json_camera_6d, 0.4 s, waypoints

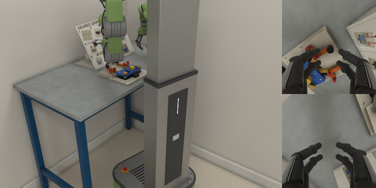R 25 -324 2025, 0 88 48, -94 16 -30, 37, tips 18 -26 147, 18 26 147, -18 26 146, -18 -26 147. L -197 -206 1839, 3 89 46, -30 -43 85, 47, tips 19 31 147, 18 -31 147, -18 -30 147, -18 29 146. Base. Camera 776, -1 -88 -48
{"right": {"position": [0.025, -0.324, 2.025], "rotation": [0.336, 0.450, -0.827, -0.942, 0.160, -0.296], "gripper": 0.037, "thumb": [0.018, -0.026, 0.147], "index": [0.018, 0.026, 0.147], "middle": [-0.018, 0.026, 0.146], "ring": [-0.018, -0.026, 0.147]}, "left": {"position": [-0.197, -0.206, 1.839], "rotation": [-0.955, 0.163, -0.248, -0.295, -0.434, 0.851], "gripper": 0.047, "thumb": [0.019, 0.031, 0.147], "index": [0.018, -0.031, 0.147], "middle": [-0.018, -0.030, 0.147], "ring": [-0.018, 0.029, 0.146]}, "base": [0.000, 0.000, 0.000]}

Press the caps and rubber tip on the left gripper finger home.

{"right": {"position": [0.025, -0.324, 2.025], "rotation": [0.336, 0.450, -0.827, -0.942, 0.161, -0.296], "gripper": 0.037, "thumb": [0.018, -0.027, 0.147], "index": [0.018, 0.026, 0.147], "middle": [-0.018, 0.026, 0.146], "ring": [-0.018, -0.026, 0.147]}, "left": {"position": [-0.199, -0.202, 1.813], "rotation": [-0.737, 0.327, -0.591, -0.674, -0.416, 0.610], "gripper": 0.049, "thumb": [0.019, 0.032, 0.146], "index": [0.018, -0.033, 0.147], "middle": [-0.018, -0.032, 0.147], "ring": [-0.018, 0.031, 0.146]}, "base": [0.000, 0.000, 0.000]}
